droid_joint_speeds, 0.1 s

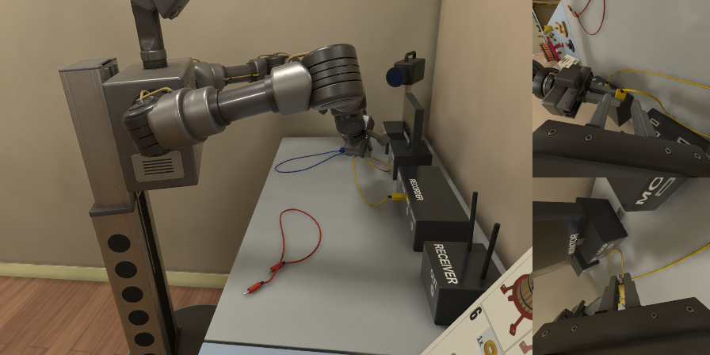R joints 107 22 -117 103 -27 -13 29, 620 -14 962, 46 54 -70, -45 -54 -71, 11. L joints 87 29 -83 82 -51 27 126, 607 43 986, -1 -79 -61, 45 54 -71, 36. Torso joints 678. Base. Camera 239 -1078 1391, 6 91 -41, 99 -10 -7

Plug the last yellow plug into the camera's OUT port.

[0.00, 0.01, 0.00, 0.00, 0.01, 0.01, -0.01, 1.00, -0.12, -0.18, -0.01, -0.06, 0.08, -0.16, 0.01, 0.68, -0.001, 0.000, 0.000, 0.00]
